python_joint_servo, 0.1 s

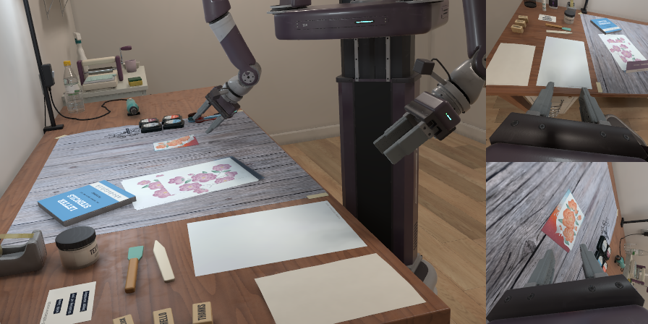R joints 43 43 85 76 24 -70 109, 204 -441 57, 20 -72 -66, 8 -66 74, 49. L joints 29 59 39 57 79 55 31, 546 255 137, 48 -65 -59, -81 -59 1, 50. Torso joints 814. Camera 1401 530 429, -78 -54 -32, -54 83 -10
right.servo_j([0.754, 0.759, 1.480, 1.323, 0.424, -1.219, 1.900])
right.gripper.move(0.049)
left.servo_j([0.511, 1.037, 0.684, 0.987, 1.374, 0.961, 0.543])
left.gripper.move(0.050)
torso.move(0.814)

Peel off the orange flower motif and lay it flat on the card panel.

right.servo_j([0.741, 0.576, 1.518, 1.501, 0.434, -1.267, 1.919])
right.gripper.move(0.064)
